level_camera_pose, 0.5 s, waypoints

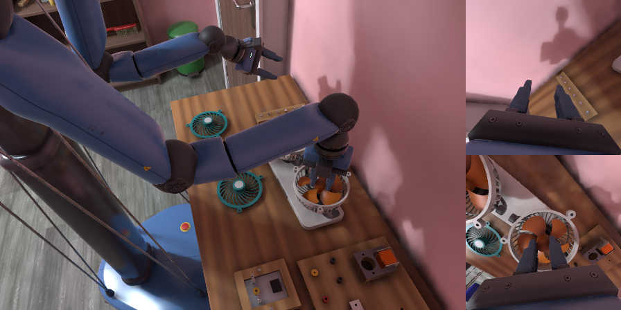R 162 638 436, 0 100 0, 92 0 -39, 26. L 81 584 834, 79 59 18, -32 64 -70, 47. Base. Camera 768, -6 76 64, 100 8 0
R540659359500600500592500461026 L520646458579559518468564430047 B500500500

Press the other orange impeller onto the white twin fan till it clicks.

R540661359500600500592500461000
